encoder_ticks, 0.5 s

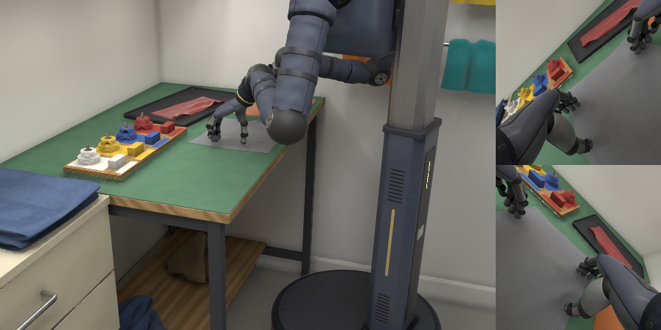R joints 7 18 -43 112 3 -71 26, 425 -43 24, -1 0 -100, 93 38 -1, 64, tips 15 9 125, 21 88 126, 4 87 125, -13 86 122, -27 85 110. L joints -8 31 -37 126 -10 -78 55, 367 161 25, -1 -1 -100, -99 -14 1, 67, tips 15 -6 124, 21 -90 125, 4 -87 125, -12 -89 122, -27 -89 109. Torso joints 776. Base. Camera -578 1457 596, 52 -76 -38, -83 -56 0
2130,2258,1560,3322,2085,1245,2346,64,15,9,125,21,88,126,4,87,125,-13,86,122,-27,85,110,1962,2397,1628,3483,1932,1155,2678,67,15,-6,124,21,-90,125,4,-87,125,-12,-89,122,-27,-89,109,776,0,0,2048

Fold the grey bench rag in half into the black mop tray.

2124,2261,1560,3330,2083,1242,2347,49,15,13,124,21,82,126,4,81,126,-13,82,122,-27,84,110,1962,2397,1628,3482,1932,1155,2679,42,16,-27,123,21,-75,125,4,-79,125,-12,-81,122,-27,-84,109,776,0,0,2048
